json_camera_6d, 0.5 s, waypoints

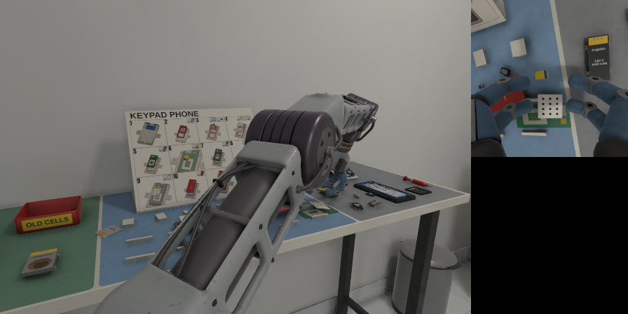R 234 98 818, -27 83 48, 95 13 30, 46, tips 18 -31 131, 18 31 131, -18 31 131, -18 -31 131. Base. Camera 323, 0 -97 -23
{"arm": {"position": [0.234, 0.098, 0.818], "rotation": [-0.182, -0.535, 0.825, 0.946, 0.134, 0.296], "gripper": 0.046, "thumb": [0.018, -0.031, 0.131], "index": [0.018, 0.031, 0.131], "middle": [-0.018, 0.031, 0.131], "ring": [-0.018, -0.031, 0.131]}, "base": [0.000, 0.000, 0.000]}

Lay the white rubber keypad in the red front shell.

{"arm": {"position": [0.230, 0.124, 0.822], "rotation": [-0.174, -0.533, 0.828, 0.949, 0.133, 0.284], "gripper": 0.046, "thumb": [0.018, -0.031, 0.131], "index": [0.018, 0.031, 0.131], "middle": [-0.018, 0.031, 0.130], "ring": [-0.018, -0.032, 0.130]}, "base": [0.000, 0.000, 0.000]}
